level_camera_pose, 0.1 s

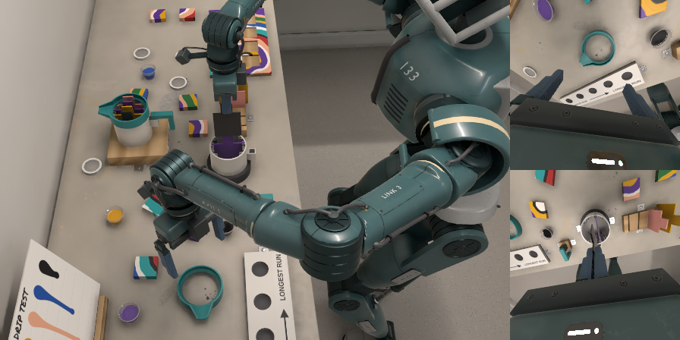R -65 864 842, 0 100 0, -6 0 100, 2. L -115 921 510, 11 98 -19, 70 5 71, 110. Base. Camera 1887, 0 79 61, 100 0 0
R484716461500600500494500600002 L471730378511598481570505571110 B500500500

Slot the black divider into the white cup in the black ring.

R484716455500600500494500600000
